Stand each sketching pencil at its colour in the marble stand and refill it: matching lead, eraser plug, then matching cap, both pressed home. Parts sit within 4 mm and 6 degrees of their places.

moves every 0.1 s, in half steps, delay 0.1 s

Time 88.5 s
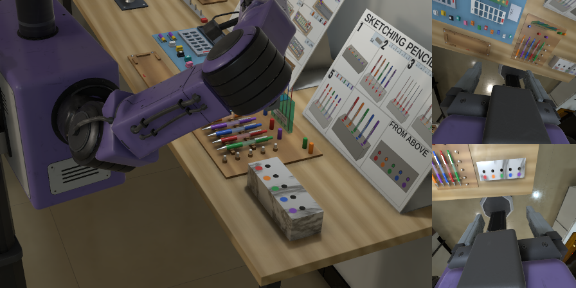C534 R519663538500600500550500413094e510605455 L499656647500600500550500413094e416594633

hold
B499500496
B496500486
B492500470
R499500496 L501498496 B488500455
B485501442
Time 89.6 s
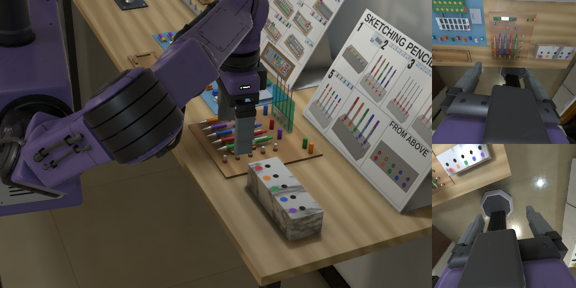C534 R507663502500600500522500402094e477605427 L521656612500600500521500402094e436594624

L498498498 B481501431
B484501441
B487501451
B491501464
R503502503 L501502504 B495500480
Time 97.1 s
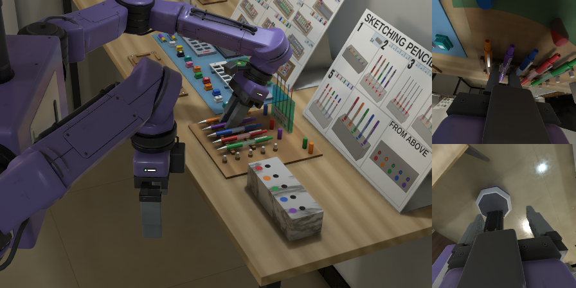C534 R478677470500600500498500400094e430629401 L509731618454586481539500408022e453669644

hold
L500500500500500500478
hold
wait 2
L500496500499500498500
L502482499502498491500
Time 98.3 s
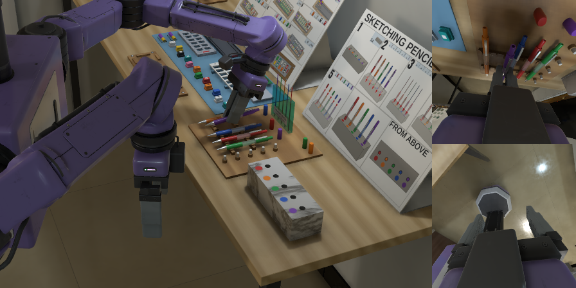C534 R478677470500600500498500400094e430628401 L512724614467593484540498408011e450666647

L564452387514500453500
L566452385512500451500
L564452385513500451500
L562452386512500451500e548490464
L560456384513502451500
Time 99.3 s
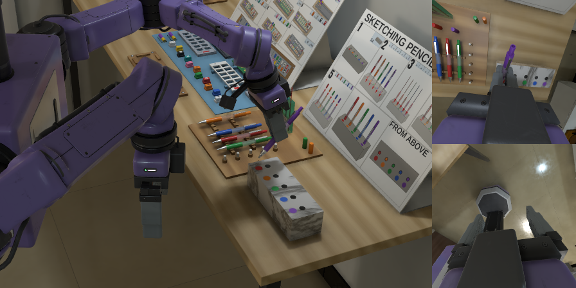C534 R478677470500600500498500400094e431628401 L537705567534594504534492406011e468660632

L531484388516510452500e551494422
L527488387516510454500e550498416
L523490386518512454500e546500411
L522492390519512455500e540502412
L517500410519512455500e532508421
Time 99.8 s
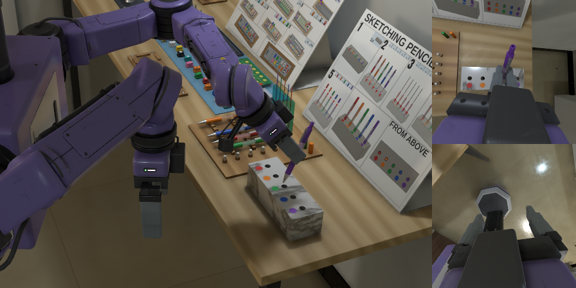C534 R478677470500600500498500400094e430629401 L544701543564576511525493403011e479659615

L514508436518512458500
L509512464515510463500
L506514486511508472500
L503510497507504481500
hold
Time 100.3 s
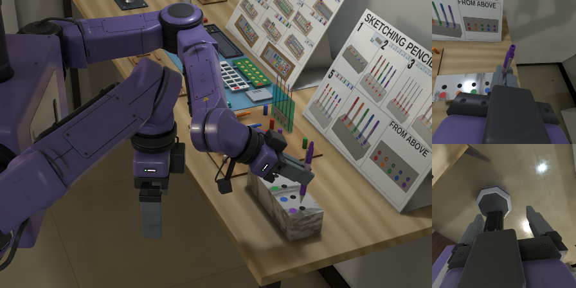C534 R478677470500600500498500400094e430628401 L547702529584553513516499401011e483661603

L501502502501500498500
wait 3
L500500500
hold
hold
L498508501
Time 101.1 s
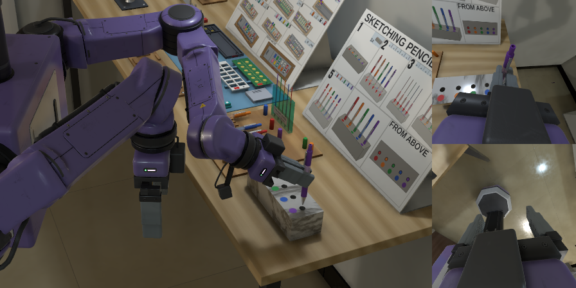C534 R478677470500600500498500400094e430628401 L547703529586550513515500401011e483661603

L496518501500502500500
L496536501
L498548501e501526498
L498558501
L500560500
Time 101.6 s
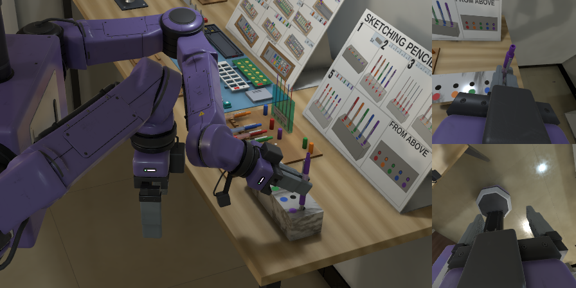C534 R478677470500600500498500400094e430628401 L546709529586550513515500401011e483663603

L498552499
L498536499
L498520499
L498510499
hold
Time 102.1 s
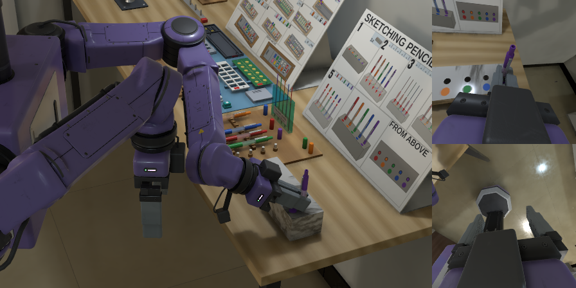C534 R478677470500600500498500400094e430629401 L547718530586550513515500401011e484668602

hold
hold
L498500499500500500511
hold
hold
hold
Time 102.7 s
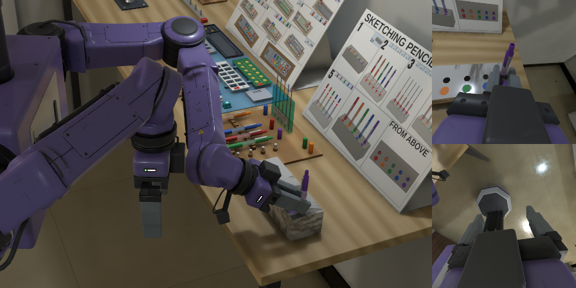C534 R478677470500600500498500400094e430629401 L546718529586550513515500401022e484668602

L490494501497498505500
L468484498495496512500
L451476509492494523500e494486524
L441474528490492532500e488484541
L442478553488488541500e481484561
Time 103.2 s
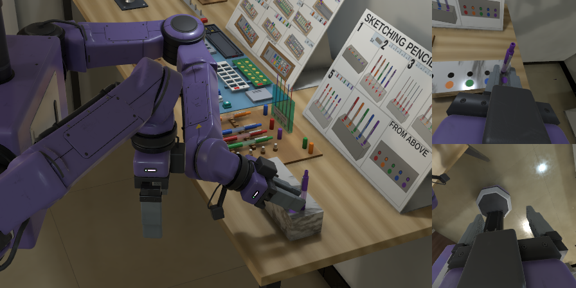C534 R478677470500600500498500400094e430629401 L542716529583555513516499401022e484667603

L446482569487486543500
L449486578485486545500
L452488582485486545500
L453492587484488548500e452488584
L456496595484488548500e446498583
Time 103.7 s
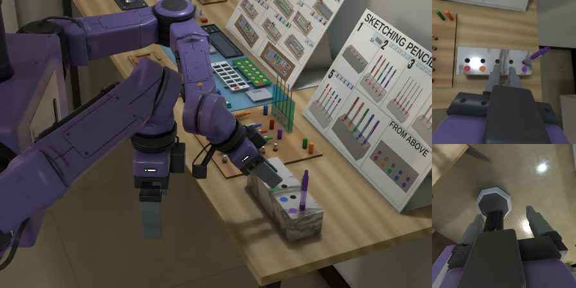C534 R478677470500600500498500400094e431628401 L531712543561578512526495403022e478662617

L460500602484490548500e440504583
L462504610486492547500e435504580
L466510617487494549500e429502575
L468514625487496549500e428504570
L471520630485496550500e430510561
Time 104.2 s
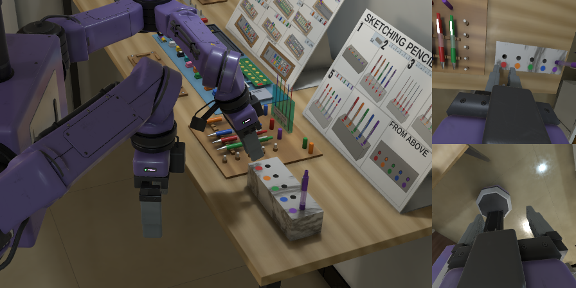C534 R478677470500600500498500400094e430628401 L522712564531595506534495406022e465662635

L474520634484496548500e437510548
L475524637484496548500e441510541
L476524639484498548500e452508530
L477522635484498548500e468508519
L477522629484498548500
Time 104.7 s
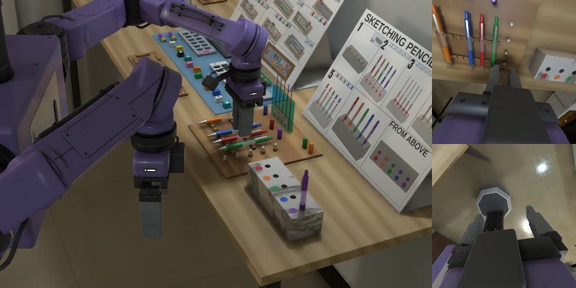C534 R478677470500600500498500400094e430629401 L517717592496600495537496407022e451664646

L480524601486498547500
L484528562486500547500
L488528526487500543500
L493524506491500534500
L496516499494498522500
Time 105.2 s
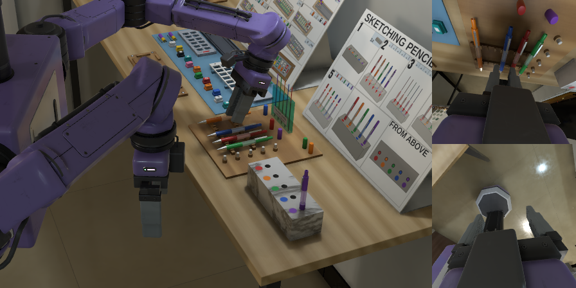C534 R478677470500600500498500400094e430628401 L513722611463591483539499408022e453665645

hold
hold
L498500501
hold
hold
hold
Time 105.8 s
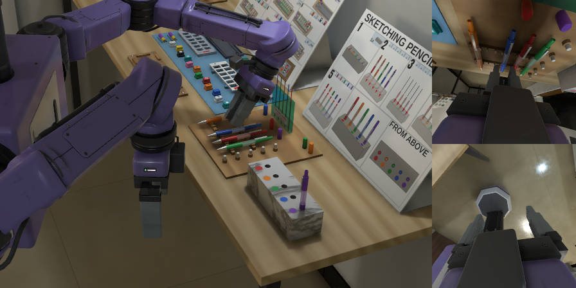C534 R478677470500600500498500400094e430628401 L512724611454587480540500408022e456666642

hold
L500512500
L500526500501502502500
L498540501
L500542500
L500532500
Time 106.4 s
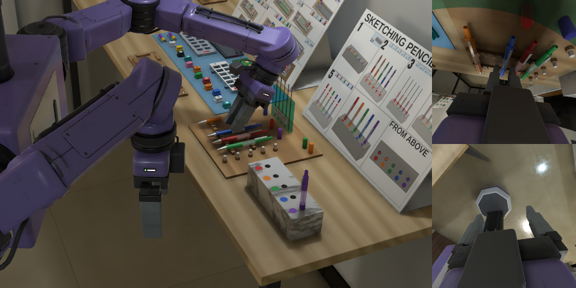C534 R478677470500600500498500400094e430628401 L512728611454586481539501408022e457667642

L500516500
Le498510501
hold
hold
hold
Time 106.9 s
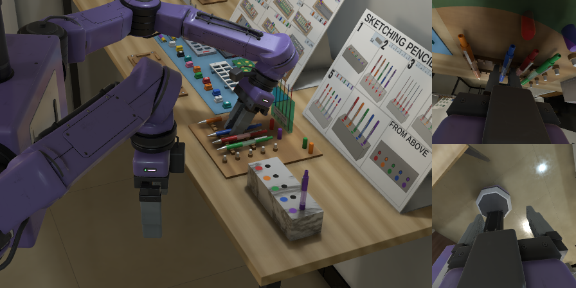C534 R478677470500600500498500400094e430628401 L512731611454586481539500408022e457669642

hold
L500500500500500500478
hold
hold
hold
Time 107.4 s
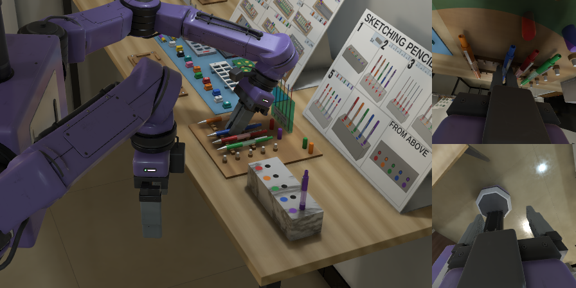C534 R478677470500600500498500400094e430628401 L512731611454586481539501408011e457669642

L500498500499500498500
L502484499502498491500
L505468496503498482500
L517452479509498471500
L531442454512498461500
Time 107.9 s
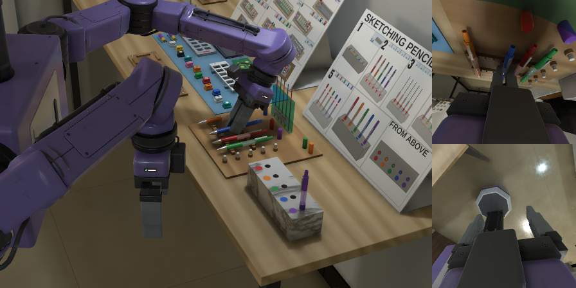C534 R478677470500600500498500400094e430628401 L513728611459589482540499408011e455668643

L546438427513498457500
L557438406515498455500
L562444394512498453500e530486479
L563446389514498453500e540490470
L560450392514500453500
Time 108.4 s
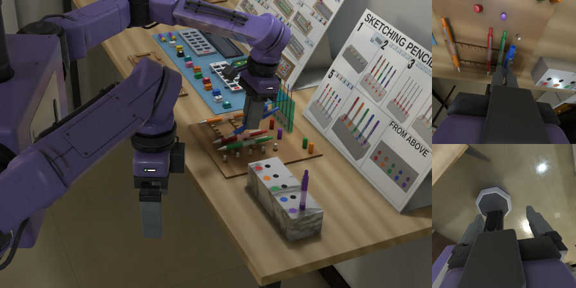C534 R478677470500600500498500400094e430628401 L523716594490599491540496409011e456664643

L554454394514502453500
L546460396514504453500
L540466398513506451500e541490460
L535472401514506453500e540494458
L529476403514508453500e541498453
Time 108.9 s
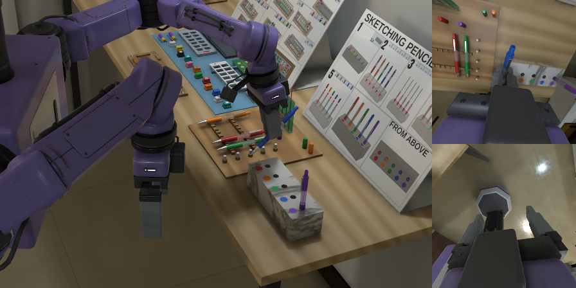C534 R478677470500600500498500400094e430628401 L534707572524597502536493407011e465661635

L526482406516510454500
L522484407516512454500
L518486408516512454500
L516486408516512454500e538500442
L517488410516512454500e538504436
